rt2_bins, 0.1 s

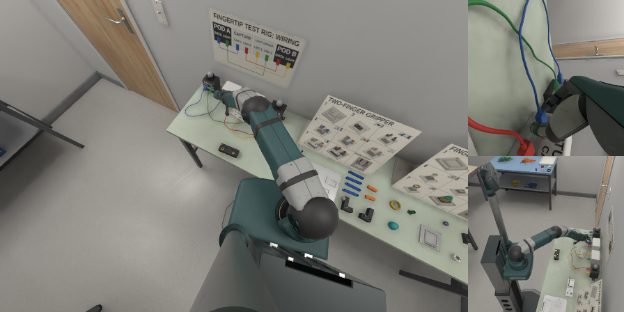R 688 451 41, 63 -15 -77, 20 98 -2, 14, tips 18 27 124, 15 70 126, 7 44 66. Base. Camera -6 188 894, 35 10 -93, 27 -96 0

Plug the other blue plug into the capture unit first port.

0 128 128 128 128 128 128 215 128 128 128 128 127 127 127 128 130 128 128 128
